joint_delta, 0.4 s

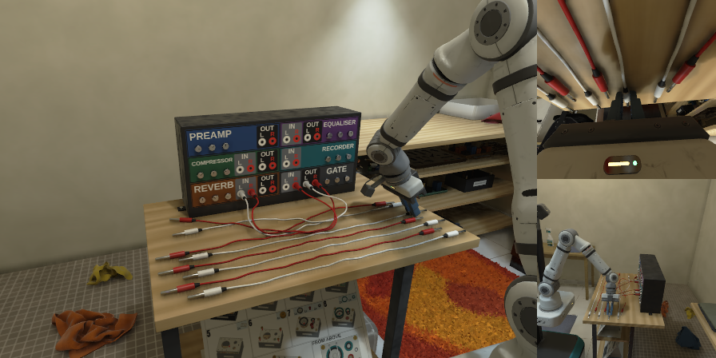R joints 1 18 118 -45 48 118, 539 -123 16, 5 -53 -85, 100 8 1, 12. Torso joints 300. Base. Camera -156 487 422, 90 -27 -35, -29 -96 -1

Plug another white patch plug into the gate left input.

R500489496509510484488 B500500500
